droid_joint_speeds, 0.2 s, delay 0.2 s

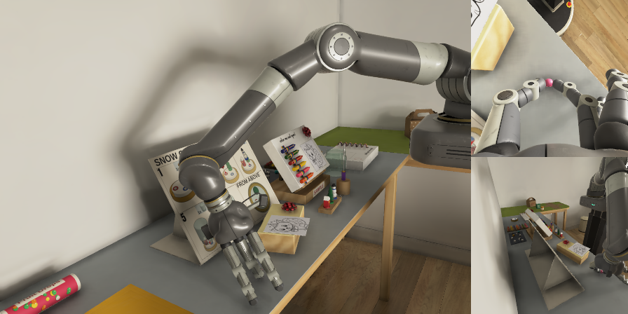R joints -46 71 5 61 -23 85 -109, 425 461 28, -34 -23 -91, -67 74 6, 12, tips 0 -20 176, 30 109 169, 0 16 178, -30 112 167. Torso joints 835. Camera 4 1113 518, 56 -79 -27, -82 -56 -6

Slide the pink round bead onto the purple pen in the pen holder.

[0.00, 0.00, 0.00, 0.01, 0.00, -0.01, 0.01, 0.88, 0.000, -0.017, 0.001, 0.000, 0.000, 0.000, 0.000, 0.015, 0.002, 0.000, 0.000, 0.000, 0.000]
